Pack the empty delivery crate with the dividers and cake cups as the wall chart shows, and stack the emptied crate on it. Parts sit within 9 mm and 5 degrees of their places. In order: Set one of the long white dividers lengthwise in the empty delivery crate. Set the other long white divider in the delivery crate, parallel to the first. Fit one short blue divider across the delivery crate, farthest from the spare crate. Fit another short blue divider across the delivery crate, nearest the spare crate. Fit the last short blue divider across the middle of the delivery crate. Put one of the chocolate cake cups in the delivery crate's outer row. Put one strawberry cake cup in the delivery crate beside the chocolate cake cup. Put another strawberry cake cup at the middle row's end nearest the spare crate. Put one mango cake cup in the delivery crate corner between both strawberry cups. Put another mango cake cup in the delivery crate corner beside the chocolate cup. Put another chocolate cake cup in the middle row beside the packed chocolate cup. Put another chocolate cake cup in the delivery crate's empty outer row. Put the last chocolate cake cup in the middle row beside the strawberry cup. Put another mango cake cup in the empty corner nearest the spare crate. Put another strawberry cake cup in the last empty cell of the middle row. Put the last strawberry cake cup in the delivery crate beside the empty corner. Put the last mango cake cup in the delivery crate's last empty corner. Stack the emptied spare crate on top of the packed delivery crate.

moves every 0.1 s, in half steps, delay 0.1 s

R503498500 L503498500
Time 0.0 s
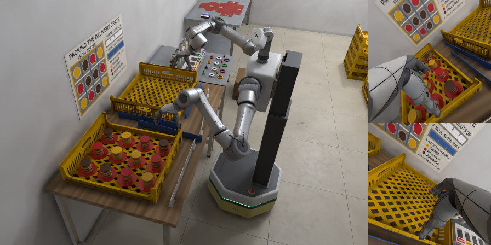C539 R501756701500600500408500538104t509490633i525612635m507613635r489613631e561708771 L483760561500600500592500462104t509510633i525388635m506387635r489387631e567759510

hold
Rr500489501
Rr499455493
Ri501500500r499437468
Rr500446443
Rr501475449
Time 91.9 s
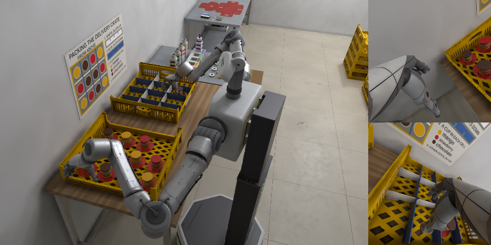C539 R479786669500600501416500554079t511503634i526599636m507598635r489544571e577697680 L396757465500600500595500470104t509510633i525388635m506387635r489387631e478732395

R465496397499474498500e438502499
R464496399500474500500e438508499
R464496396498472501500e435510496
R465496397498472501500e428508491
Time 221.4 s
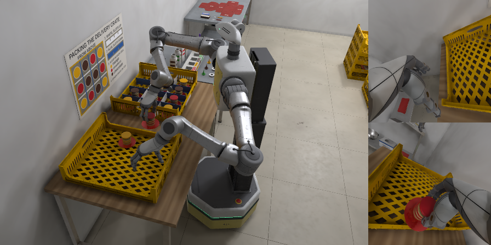C539 R453776599500600499437499422050t513516634i526583635m507582636r488547560e464701706 L462757486500600500597500522104t509510633i525388635m506387635r489387631e569732467

R479496612502518499500e535490597
R479496612503516500500e540488590
R479496612501516502500e547488592
R480496614500518500500e553488587
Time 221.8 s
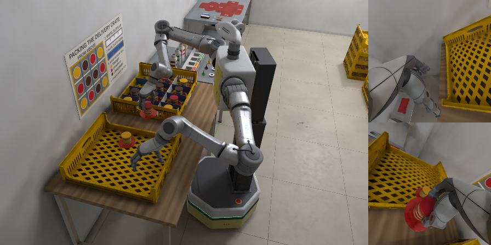C539 R448775623499600499428499430050t513516634i526583635m507582636r488547560e473699727 L462757486500600500598500522104t509510633i525388635m506387635r489387631e569732467

R479496612502518499500
R479494612502518499500
R480494611502518499500
R480494611500518500500e567484567
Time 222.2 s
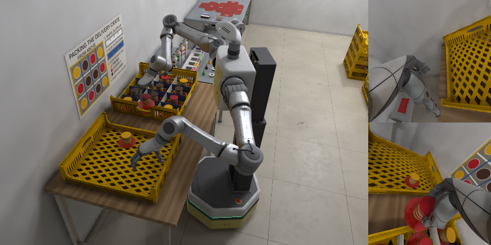C539 R443774646500600499419500441050t513516634i526583635m507582636r488547560e486696744 L462757486500600500597500522104t509510633i525388635m506387635r489387631e569732467

R477496611501516502500e567482561
R477494611503516500500e565482552
R480494611502518499500e565484547
R480494611500518500500e564484539
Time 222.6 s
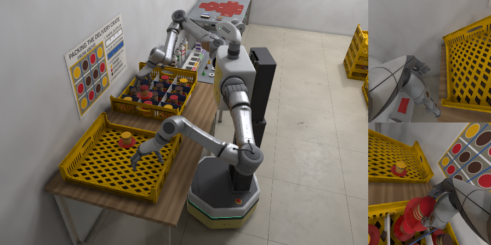C539 R439773670500600500413500451050t513516634i526583635m507582636r488547560e501693757 L462757486500600500597500522104t509510633i525388635m506387635r489387631e569732467

R479496612500518500500e561488536
R477494611501518502500e556486530
R479494609501518502500
R479494609500516500500
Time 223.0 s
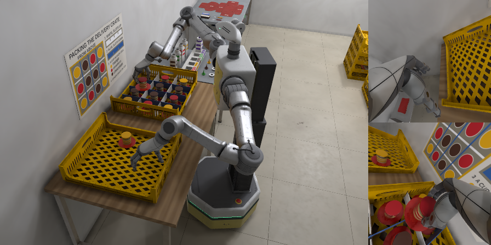C539 R434773694499600500407499463050t513516634i526583635m507582636r488547560e515690764 L462756486500600500597500522104t509510633i525388635m506387635r489387631e569732467

R479494609502516499500
R480496611503516500500
R479500609501514502500
R479514606500512500500
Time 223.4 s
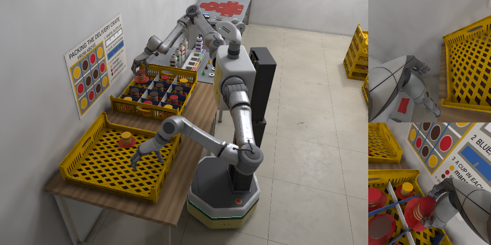C539 R429772717500600500403500474050t513516634i526583635m507582636r488547560e524689767 L462757486500600500597500522104t509510633i525388635m506387635r489387631e569732467

R481532602500510500500
R485552583501508502500
R491568559e479522497
R495568534
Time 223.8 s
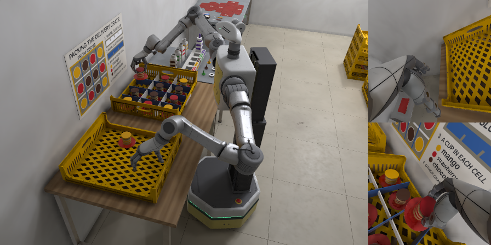C539 R425783735500600500402500479050t513516634i526583635m507582636r488547560e524692768 L462756486500600500597500522104t509510633i525388635m506387635r489387631e569732467

R499552514501502502500
R503530503
R503510500500500500500
hold
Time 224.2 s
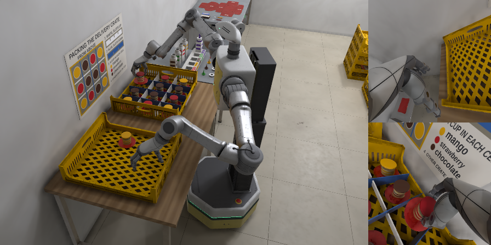C539 R425791737500600500402500480050t513516634i526583635m507582636r488547560e521695768 L462756486500600500597500522104t509510633i525388635m506387635r489387631e569732467

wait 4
R502498499
hold
hold
hold
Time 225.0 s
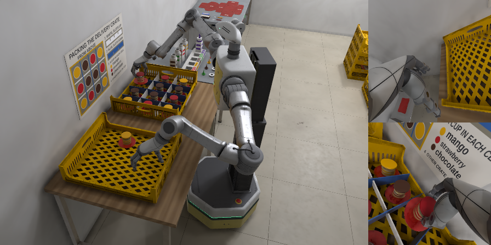C539 R424791737500600500402500480050t513516634i526583635m507582636r488547560e521695768 L462756486500600500597500522104t509510633i525388635m506387635r489387631e569732467

R504508502
R505522503500502500500
R505538503
R504552502
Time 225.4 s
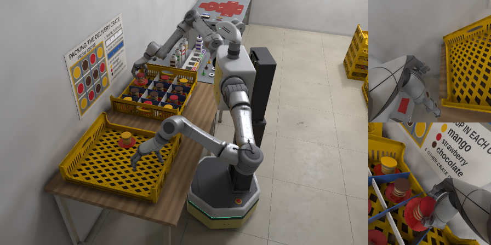C539 R425796737500600500402500481050t513516634i526583635m507582636r488547560e520698768 L462756486500600500597500522104t509510633i525388635m506387635r489387631e569732467

R503554500
R503550500
R503536500
R501524502
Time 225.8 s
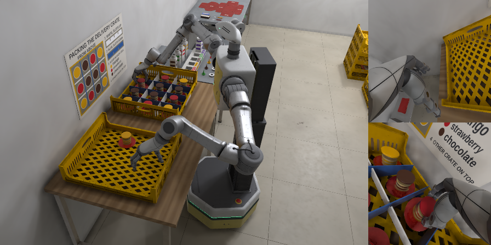C539 R425807738500600500402500481050t513516634i526583635m507582636r488547560e518706768 L462756486500600500597500522104t509510633i525388635m506387635r489387631e569732467

R502510499
hold
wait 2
R501500502t501507499i499497499m500497499
Rt500501500i500499500m500499500
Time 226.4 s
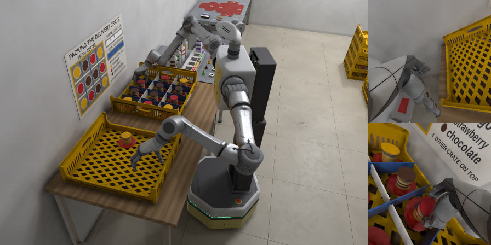C539 R425808737500600500402500481050t513516634i526583635m507582636r488547560e518708768 L462756486500600500597500522104t509510633i525388635m506387635r489387631e569732467

Rt500499500i500501500m500501500
hold
Rt500499500i500501500m500501500
R503496500i500502500m500502500
R503482500t499495500i500505500m500505500
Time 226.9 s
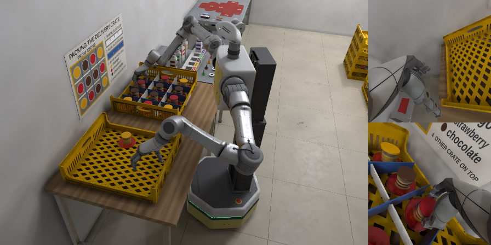C539 R425808738500600500402500481054t513514634i526585635m507584636r488547560e518708768 L462756486500600500597500522104t509510633i525388635m506387635r489387631e569732467

R502462499t499493500i500508500m500509500r500498505
R502436493t499491500i500510500m500511500r500499505
R501416483t499492500i500509500m500510500r500499506
R501410459500498500500t499496500i500506500r501499506e503442492
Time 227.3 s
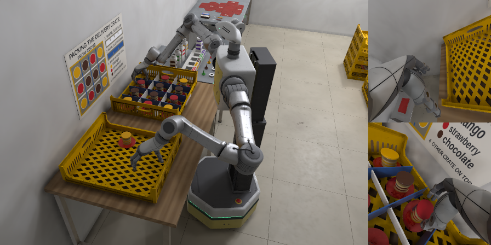C539 R425799737500600500402500481072t511506634i526594635m507594636r489545565e520699768 L462756486500600500597500522104t509510633i525388635m506387635r489387631e569732467

R500418433500496500500e492456488
R497440409502492499500r500499504
R497464394502490499500r500499502
R496484386500488500500
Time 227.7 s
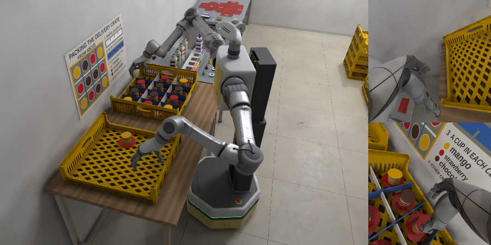C539 R424783721500600500403500477079t511503634i526598635m507598636r489544571e517693766 L462756486500600500597500522104t509510633i525388635m506387635r489387631e569732467

R496494386499486498500
R497498388499486498500
R497498388498486501500e436512463
R497500385498486501500
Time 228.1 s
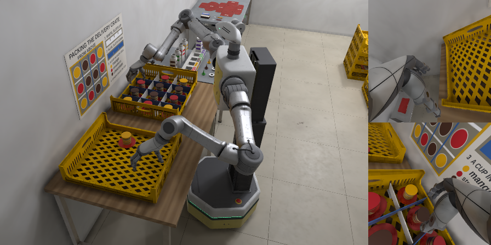C539 R423782697500600500405500468079t511503634i526598635m507598636r489543571e505696760 L462757486500600500597500522104t509510633i525388635m506387635r489387631e569732467

R497500385500486500500
R497500388500486500500
R496498386498486501500e433516445
R497498388498486501500e432510435
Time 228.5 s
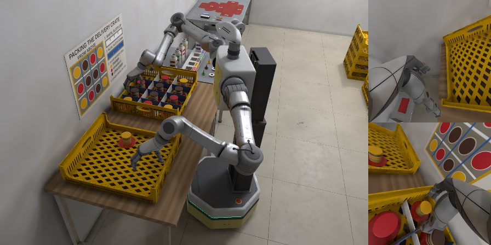C539 R422783672500600501409500458079t511503634i526598635m507598636r489543571e491699749 L462757486500600500597500522104t509510633i525388635m506387635r489387631e569732467

R497498388500486500500
R497500388500486500500
R497500388498486501500
R497500388498488501500e443510417
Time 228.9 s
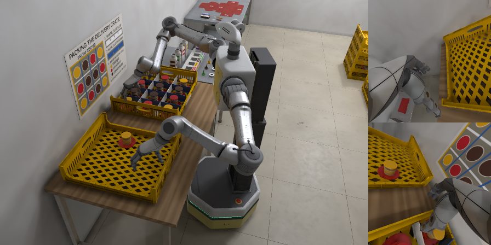C539 R421783647500600501414501449079t511503634i526598635m507598636r489543571e477702734 L462757485500600500597500522104t509510633i525388635m506387635r489387631e569732467

R497498388498488501500
R497496388498486501500
R498498389498486501500
R497498388498486501500e462510405
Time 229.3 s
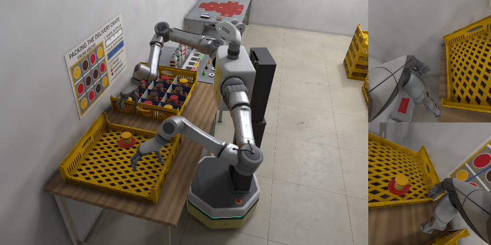C539 R420783622500600501420500440079t511503634i526598635m507598636r489543571e467703715 L462757485500600500597500522104t509510633i525388635m506387635r489387631e569732467

R496500389498486501500e467506399
R497510391498490501500e472514399
R498522395498492501500
R498544416498494501500
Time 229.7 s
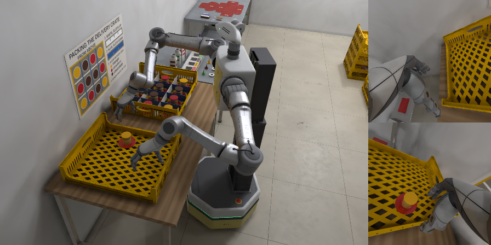C539 R419785598500600500425501434079t511503634i526598635m507598636r489543571e461706694 L462757485500600500597500522104t509510633i525388635m506387635r489387631e569732467

R499560442498496501500
R499558472
R501544492
R501522502498500501500
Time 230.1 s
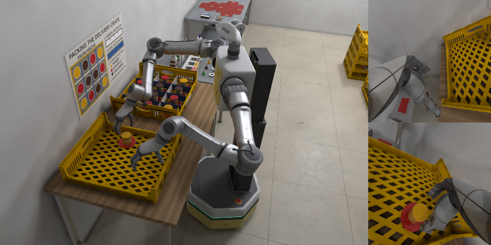C539 R418795587500600501427501432079t511503634i526598635m507598636r489543571e460714685 L462757485500600500597500522104t509510633i525388635m506387635r489387631e569732467

R503506503
hold
hold
hold
hold
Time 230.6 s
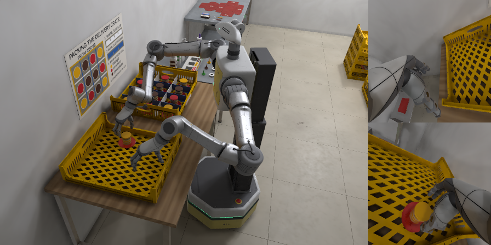C539 R418798586500600500427500431079t511503634i526598635m507598636r489543571e460717685 L462757486500600500597500522104t509510633i525388635m506387635r489387631e569732467

R501498504
hold
hold
R503498503
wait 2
R504508502t500502500i500496500m500497500
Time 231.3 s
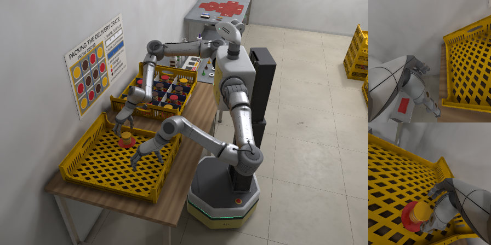C539 R418798587500600500427500432079t511503634i526598635m507598636r489543571e460717686 L462757486500600500597500522104t509510633i525388635m506387635r489387631e569732467

R504520502t501504500i500495500m500495500
R503534500i500495500e501522486
R501540502t501504500i500495500m500495500
R500534503t501504500i500495500m500495500
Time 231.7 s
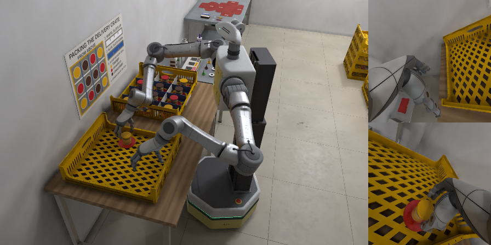C539 R418805587500600500427500432070t511507634i526593635m507593636r489543571e460722684 L462757485500600500597500522104t509510633i525388635m506387635r489387631e569732467

R503526503t501504500i500495500m500495500
R503512503t501504500i500495500m500495500
Rt501504500i500495500m500494499
Rt501504500i500495500m500494499
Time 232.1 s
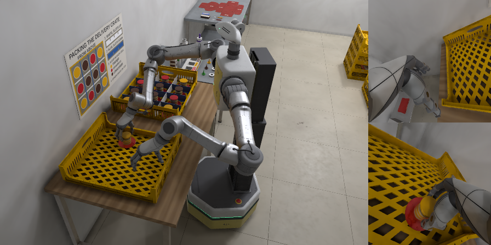C539 R418809587500600500427500431058t512512634i526586635m507587636r489543571e461725684 L462757486500600500597500522104t509510633i525388635m506387635r489387631e569732467

Rt501504500i500495500m500494500
Rt501504500i500495500m500495500
Rt500499500i500499500m500501500
Rt500505500i500499500m500499500
Rt501510499i499497499m499497499r500500497
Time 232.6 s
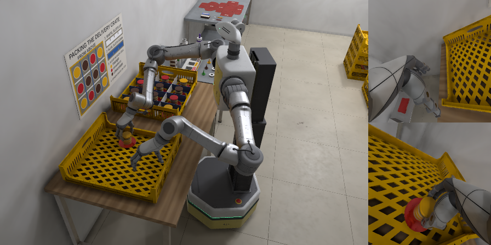C539 R418808587500600500427500432054t512513634i526583636m507583635r489543571e461725684 L462757486500600500597500522104t509510633i525388635m506387635r489387631e569732467

Rt501513499i499495500m499494499
Rt501512498i499495499r500500497
Rt501512498i500492499m500493498r500500497
Rt500512499r500500497
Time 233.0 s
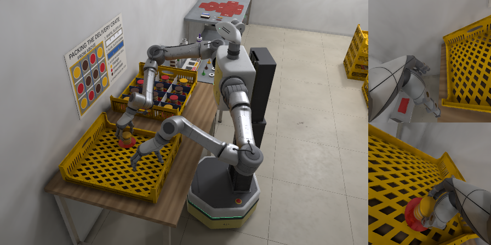C539 R418808587500600500427500432051t513516634i526582635m506582635r489543568e461725684 L462757486500600500597500522104t509510633i525388635m506387635r489387631e569732467

R501496502t500512499r500500497
R501482502t500512499i499493499m500494499r500501497
R503464503t500513499r500501497
R504436507t500513499r500501497
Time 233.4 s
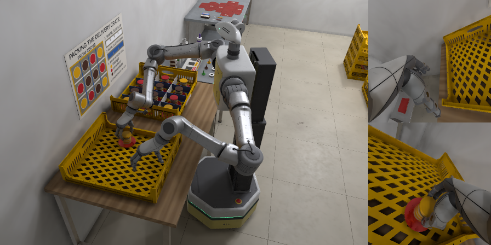C539 R418805587500600500427500432050t513515634i526582635m507582635r489544564e461722685 L462757485500600500597500522104t509510633i525388635m506387635r489387631e569732467

R503414513500502500500t500513499e496434514
R503398527500504500500t500513499r500501498e500418524 Le497502500
R506398543500506500500t500513498e505416539
R507408566500510500500t500513498r500501499
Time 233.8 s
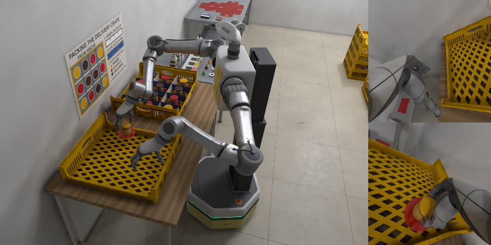C539 R419786592499600500425499434050t513515634i526582635m507582635r489545561e461707692 L462757485500600500597500522104t509510633i525388635m506387635r489387631e569732467

R509424586502514499500t500513498r500501499
R509448601500518497500t500513499
R511468610500520497500t500513499
R513486614502520499500t500513499e533482589
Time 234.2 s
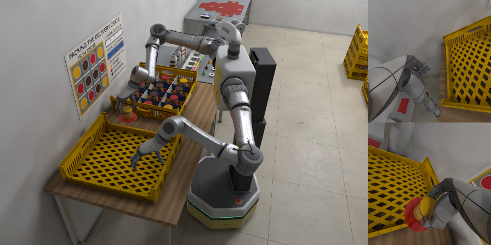C539 R421774612500600499418499443050t513515634i526582635m507582635r489546560e466698710 L462757486500600500597500522104t509510633i525388635m506387635r489387631e569732467

R512496617502522499500t500513498e536488583
R511502615502522499500t500513498e540496585
R511504618502522499500t500513498e544496581
R511504618502524499500t500513499e549496580
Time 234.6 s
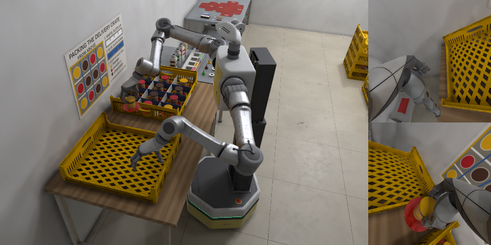C539 R423774636500600500410500457050t513515634i526582635m507582635r489546560e475697729 L462757486500600500597500522104t509510633i525388635m506387635r489387631e569732467

R512502617500524500500t500513499e552498574
R511502615500522500500t500513499e556498573
R511502615502522499500t499513498e557496565
R511502615502522499500t499513498e561496563
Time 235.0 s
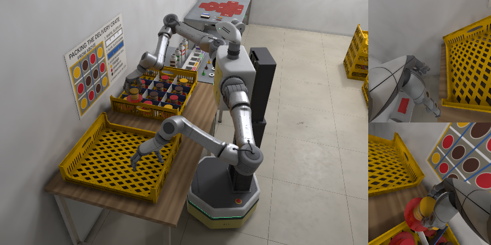C539 R425774661500600500404500473050t513515634i526582635m507582635r489546560e487696745 L462757486500600500597500522104t509510633i525388635m506387635r489387631e569732467

R513502614502522499500t499513498e564494561
R511502615500522500500t499513499e565492552
R513502614500522500500t499513499e566490548
R513502614500522500500t499513499
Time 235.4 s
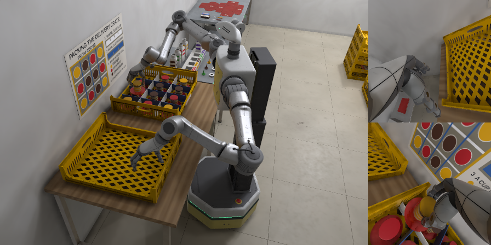C539 R427775685500600499401500489050t513515634i526582635m507582635r489546560e502694757 L462757486500600500597500522104t509510633i525388635m506387635r489387631e569732467

R511500613502522499500t499513498
R511500615502522499500t499513498
R511500615500522500500t499513498
R513502614500522500500t499513498
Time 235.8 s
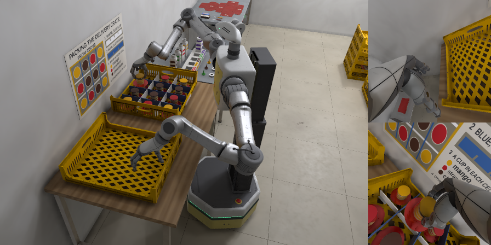C539 R429775710500600499400500506050t513515634i526582635m507582635r489546560e517693766 L462757486500600500597500522104t509510633i525388635m506387635r489387631e569732467

R511502613500522500500t499513499e550490517
R511502613502522499500t499513499e547486514
R511500613503522500500t499513499e543490513
R511500613501520502500t499513498
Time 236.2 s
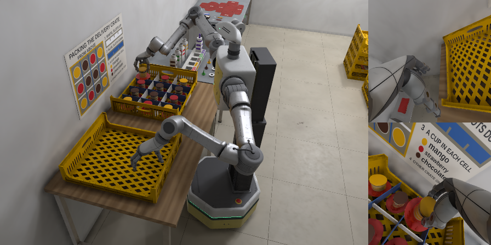C539 R431776734500600500402500522050t513515634i526582635m507582635r489546560e528691769 L462756486500600500597500522104t509510633i525388635m506387635r489387631e569732467

R513502614500518500500t499513498
R513512611500516500500t499513498m501495499
R510526606501514502500t499513498
R507546584501508502500t499513498
